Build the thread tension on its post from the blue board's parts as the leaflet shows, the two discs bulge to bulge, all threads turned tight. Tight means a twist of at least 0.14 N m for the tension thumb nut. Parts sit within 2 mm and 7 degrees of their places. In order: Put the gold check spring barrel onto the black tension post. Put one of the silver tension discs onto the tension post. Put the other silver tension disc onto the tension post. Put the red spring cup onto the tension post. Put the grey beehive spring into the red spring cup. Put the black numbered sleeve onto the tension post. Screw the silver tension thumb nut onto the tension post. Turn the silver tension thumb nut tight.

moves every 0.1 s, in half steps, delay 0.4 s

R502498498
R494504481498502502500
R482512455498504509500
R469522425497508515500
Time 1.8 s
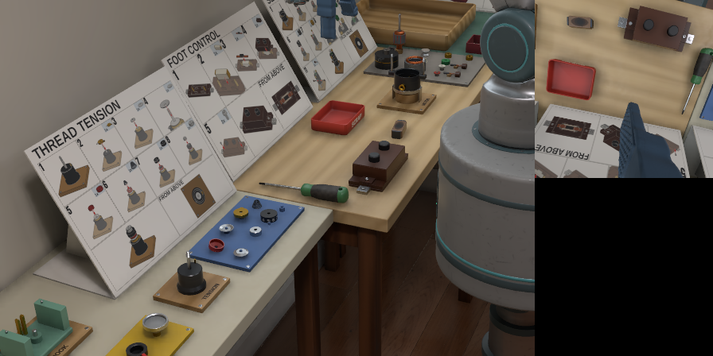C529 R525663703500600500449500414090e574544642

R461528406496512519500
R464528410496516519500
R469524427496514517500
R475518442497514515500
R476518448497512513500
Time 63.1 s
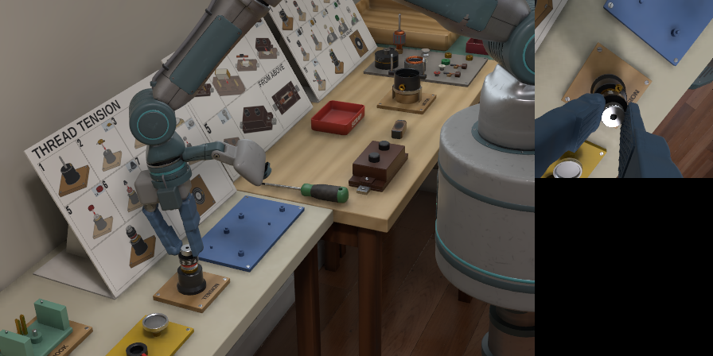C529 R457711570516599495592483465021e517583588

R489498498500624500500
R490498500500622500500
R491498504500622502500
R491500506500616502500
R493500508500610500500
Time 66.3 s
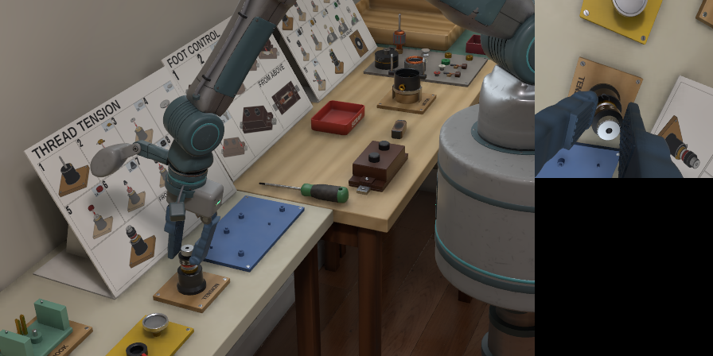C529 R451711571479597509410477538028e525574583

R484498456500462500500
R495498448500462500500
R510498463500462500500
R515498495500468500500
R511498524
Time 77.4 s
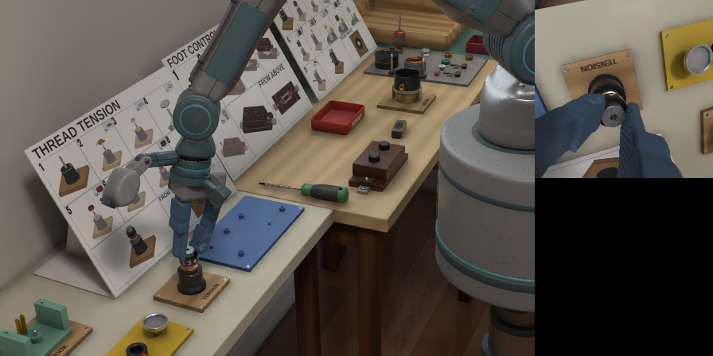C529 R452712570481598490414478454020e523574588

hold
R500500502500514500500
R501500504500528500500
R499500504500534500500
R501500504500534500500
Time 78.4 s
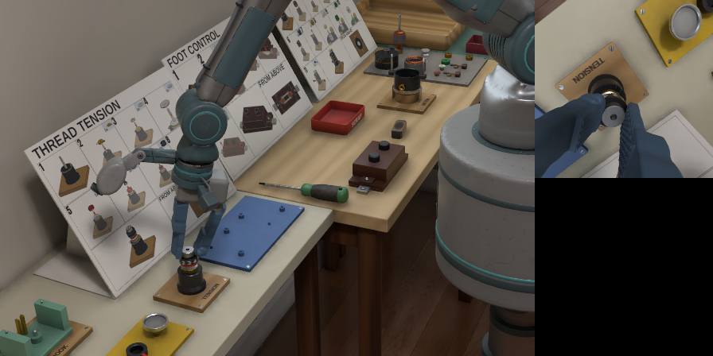C529 R451712571478598497403478489020e524574586

R501500506500532500500
R501500504502520500500
R500500502502508500500
R500500502
hold
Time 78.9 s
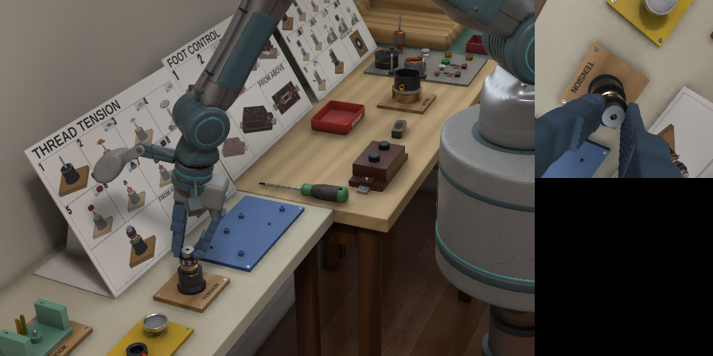C529 R451712572478598504405478521021e524574584

R502498500500500500500
hold
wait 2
R502498502500498500510
R502498502500498500506
hold
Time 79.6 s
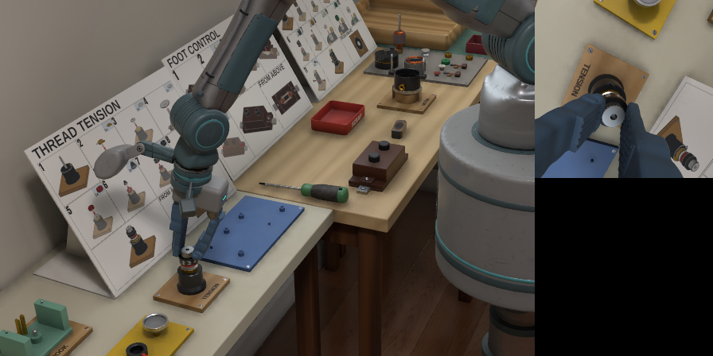C529 R451712572479598506406478528020e524575583

R502498500500500500500
R504496501500498500500
R502496498500472500500
R499494496500440500500
R498494492500420500500
R500494490500416502500
R504496489498416502500
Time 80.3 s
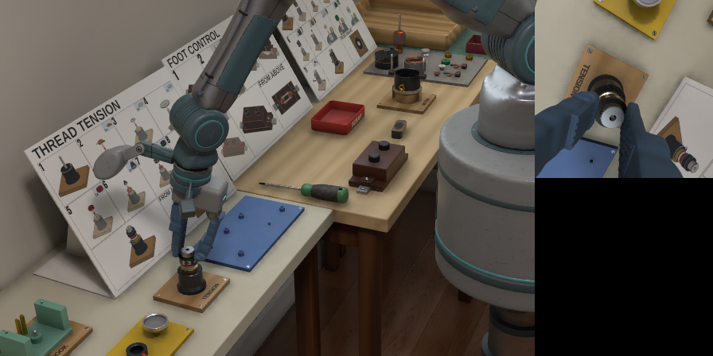C529 R451712572479598506406478525027e524574584

R506496490498414500500
R508496492498412500500
R508498492500406500500
R513498493500400500500
R515498495500396498500
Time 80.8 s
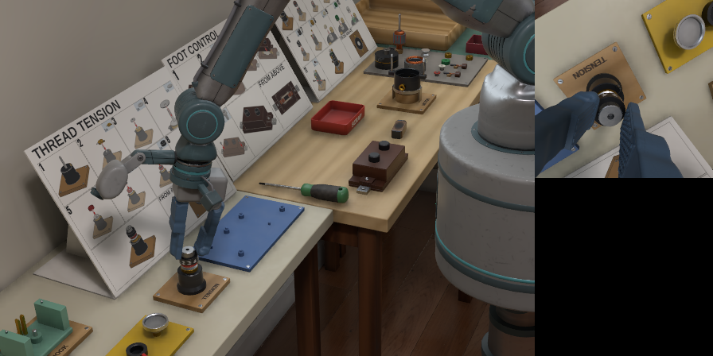C529 R451712570480598491412478458027e523574588

R516498498498396498500
R513498501498418500482
R507498503498458500500
hold
hold
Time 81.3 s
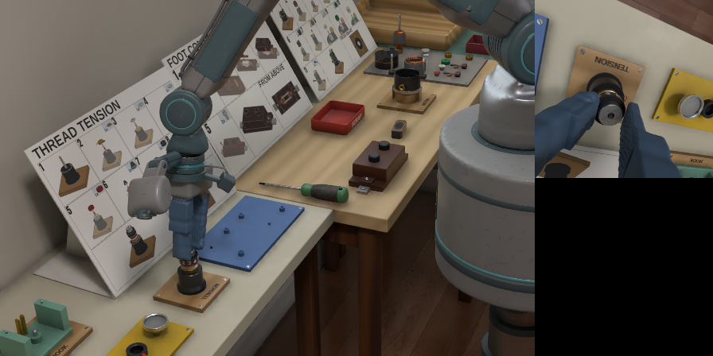C529 R454712568495598479477479405027e520578592

R502498500502516500500
R498500500502540500500
R496500501500560500500
R496500501500568500500
R497500503500560500500
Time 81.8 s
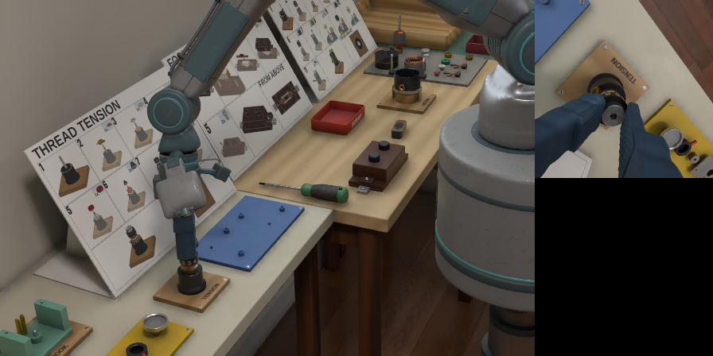C529 R454712568501597477503477403021e520579592

R498500502500544500500
R498500502500534500500
R500500502500530500500
R500500500500522502500
R502500500498512502500
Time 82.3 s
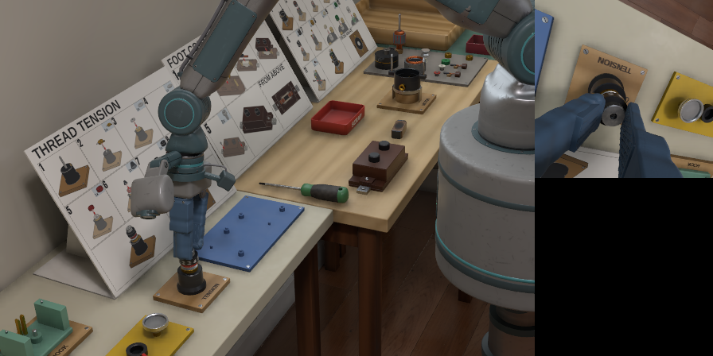C529 R453712569490598480456478413021e521576591

hold
hold
R502502500500512500500
R500502500500522500500
R500502502500528500500
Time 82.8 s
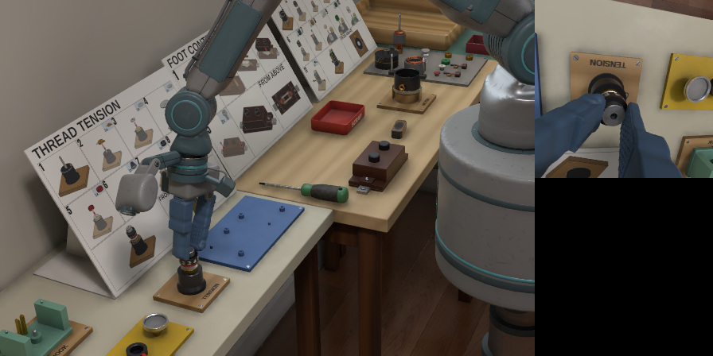C529 R452712569486597482440477423020e522575591

R500502502500528500500
R500502502500528500500
R500502502500526500500
R500502500500518500500
R502502500
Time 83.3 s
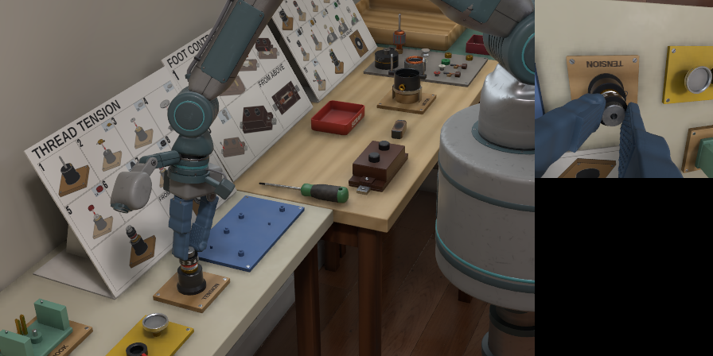C529 R452712569484597484429478433020e523575590

hold
hold
R502498500500500500500
hold
hold
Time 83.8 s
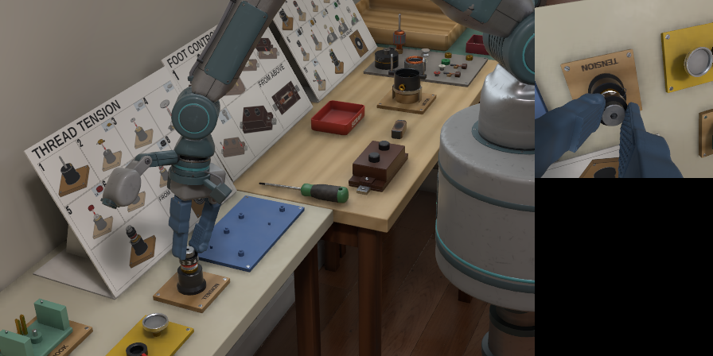C529 R452712570482598487420478444021e523574589

hold
R502496502
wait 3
R502496500500500500510
R502496500500500500508
hold
R504498501
hold
R502496500
R500490498
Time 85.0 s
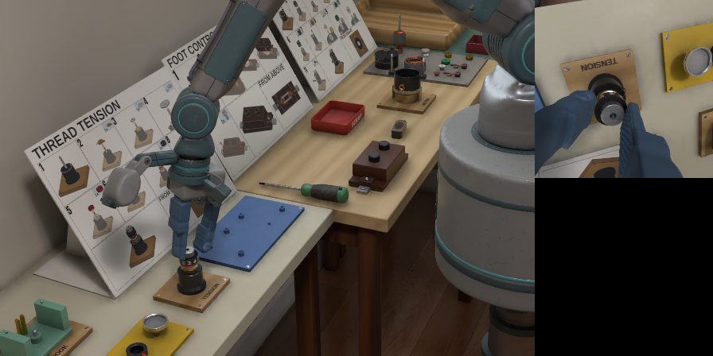C529 R452712570482598487420478444029e523574589

R500468498
R502444500501498504500
R506432501503488512500
R509434502506478517540
R513444505508470519540
R518452506511468520540
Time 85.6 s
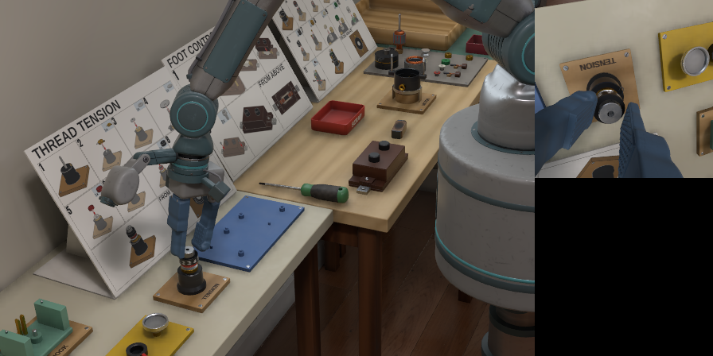C529 R451708569482598487420478444029e526571589

R524460507513468520540
R530464508514468517529
R533472509514468517500
R535476509514468515500
R539480510516468515500
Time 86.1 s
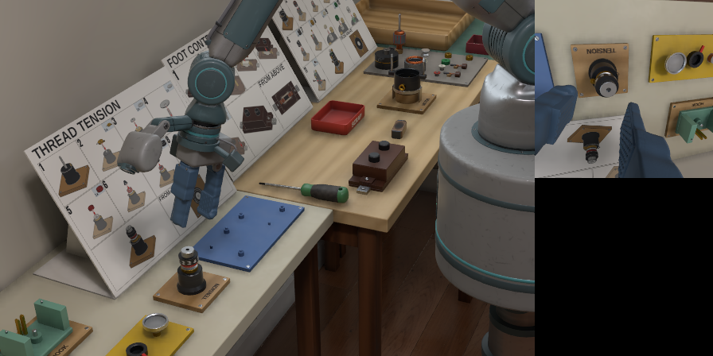C529 R454693570469594488439471426073e537559590

R539484510516470515500
R533488509513476512500
R525490509510482508500
R516492507505488505500
R509494504503494503500
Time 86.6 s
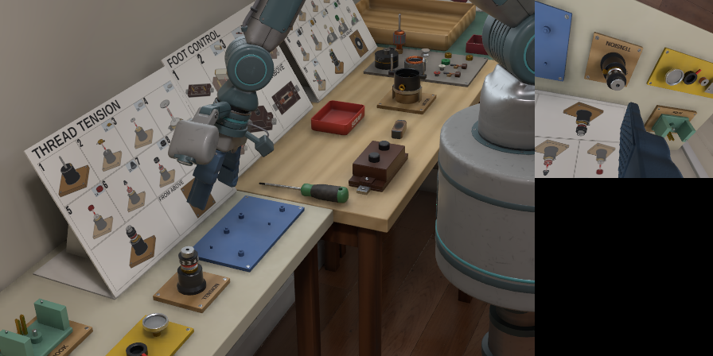C529 R462687572459591490468475408089e546551591

R504496501
hold
hold
hold
hold
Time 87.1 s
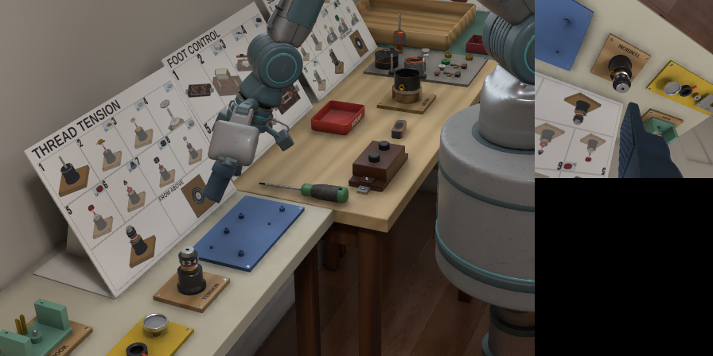C529 R467686573455588490482479404089e549549592

R504496499
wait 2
R506496501500498502500
R517488504503492505500
R532482507508484508500
R543478509513476512500
R543480511515474513500
R541488509517476511500
